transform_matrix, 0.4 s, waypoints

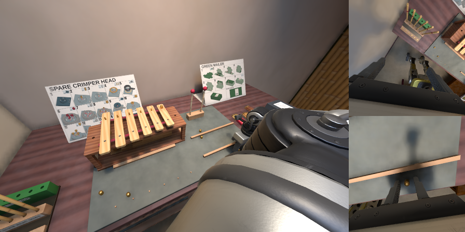R 105 -520 29, 0 0 -100, -38 -93 0, 36. L 371 291 454, 0 0 -100, 0 -100 0, 110. Base. Head -46 40. Camera 99 -61 520, 53 -55 -64, -72 -70 0
right matrix: 0.925 -0.379 -0.002 0.105 -0.379 -0.925 0.005 -0.520 -0.004 -0.004 -1.000 0.029; gripper: 0.036
left matrix: 1.000 -0.001 0.002 0.371 -0.001 -1.000 0.000 0.291 0.002 0.000 -1.000 0.454; gripper: 0.110
base: 0.000 0.000 0.000
head: -0.800 0.700

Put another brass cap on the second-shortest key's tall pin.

right matrix: 0.925 -0.379 -0.003 0.104 -0.379 -0.925 0.005 -0.519 -0.004 -0.004 -1.000 0.029; gripper: 0.000
head: -0.798 0.700
